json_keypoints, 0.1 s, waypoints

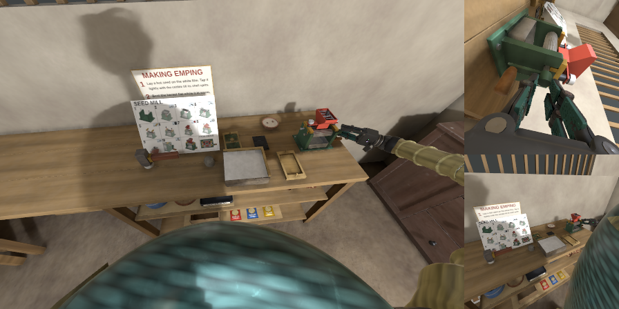R 864 -514 95, 35 94 0, 1 -1 100, 23. Camera 127 -15 677, 63 11 -77, 15 -99 -2
{"arm": {"points": [822.2, -626.6, 94.3, 863.9, -514.0, 73.1, 864.4, -514.4, 116.3]}}

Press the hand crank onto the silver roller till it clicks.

{"arm": {"points": [823.9, -626.7, 95.4, 865.1, -514.0, 85.5, 865.3, -514.1, 105.5]}}
